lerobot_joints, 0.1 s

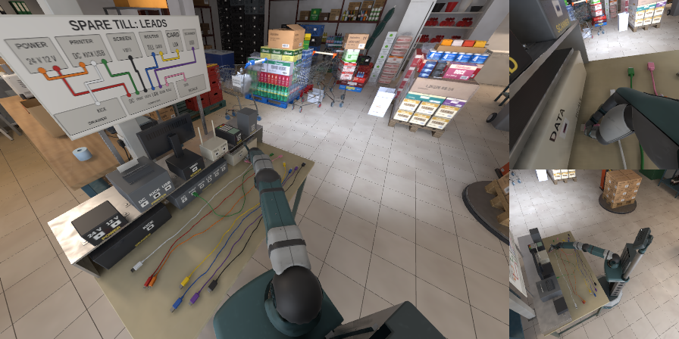R joints 20 81 35 21 78, 863 -254 23, 63 40 -67, 23 -92 -33, 0, tips 14 40 124, 18 50 125, 6 44 69. Torso joints 657. Base. Head -28 42. Camera 13 134 766, 66 -35 -67, -47 -88 0
{"j1.pos": 20.0, "j2.pos": 80.5, "j3.pos": 35.2, "j4.pos": 21.3, "j5.pos": 78.3, "grip.pos": 0, "thumb_x.pos": 13.7, "thumb_y.pos": 39.7, "thumb_z.pos": 123.7, "index_x.pos": 18.1, "index_y.pos": 50.1, "index_z.pos": 125.1, "middle_x.pos": 6.3, "middle_y.pos": 43.8, "middle_z.pos": 68.9, "t1.pos": 656.9, "forward.pos": 0.0, "left.pos": 0.0, "turn_left.pos": 0.0, "pan.pos": -28.1, "tilt.pos": 42.0}

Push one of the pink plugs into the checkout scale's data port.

{"j1.pos": 20.1, "j2.pos": 80.1, "j3.pos": 37.0, "j4.pos": 17.3, "j5.pos": 73.3, "grip.pos": 0, "thumb_x.pos": 15.5, "thumb_y.pos": 44.8, "thumb_z.pos": 122.8, "index_x.pos": 18.3, "index_y.pos": 48.2, "index_z.pos": 124.3, "middle_x.pos": 6.3, "middle_y.pos": 44.3, "middle_z.pos": 68.9, "t1.pos": 656.9, "forward.pos": -0.1, "left.pos": 0.0, "turn_left.pos": 0.0, "pan.pos": -28.1, "tilt.pos": 42.0}
